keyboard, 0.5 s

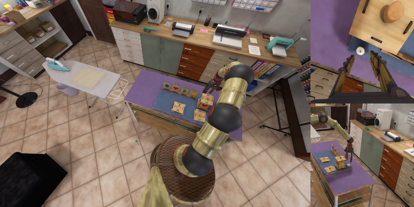R 548 917 610, 0 100 0, -100 0 -9, 54. Base. Head 0 62. Camera 1023, 0 89 46, 100 0 0

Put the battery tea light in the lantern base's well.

> d1 f9
